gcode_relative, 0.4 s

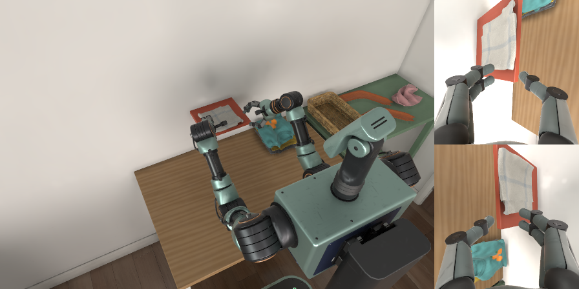R 666 -84 339, 60 41 -68, 75 0 66, 42, tips 0 -30 145, 12 29 147, -12 29 146. L 672 99 338, 61 -41 -68, -75 0 -67, 42, tips 0 30 146, 12 -29 147, -12 -29 147. Base. Camera -229 469 1297, 62 -27 -74, -43 -90 -3

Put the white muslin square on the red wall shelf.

T1 G91 G1 X-23.4 Y-18.0 Z-0.2 A0.2 B-7.4 C5.3 S113.8
T1 M100 (thumb) 0.0 -33.2 0.3
T1 M100 (index) 0.0 33.4 -0.6
T1 M100 (middle) 0.0 28.7 0.4
T2 G91 G1 X-22.9 Y17.2 Z-0.1 A0.1 B-7.5 C-5.0 S115.7
T2 M100 (thumb) 0.0 34.9 0.3
T2 M100 (index) 0.0 -33.4 0.4
T2 M100 (middle) 0.0 -33.5 0.4
